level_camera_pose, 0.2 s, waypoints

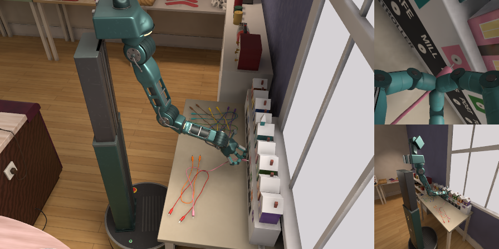R 303 1182 1033, 67 74 -7, 27 -34 -90, 2, tips 0 -9 137, 6 3 135, -11 6 137. Base. Camera 1309, 1 67 74, 100 -2 0
R576796508567574493527466410002t500500500i500500500m500500500 B500500500

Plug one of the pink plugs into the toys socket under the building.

R578796508568573494528466410000t500508495i492496494m509495494
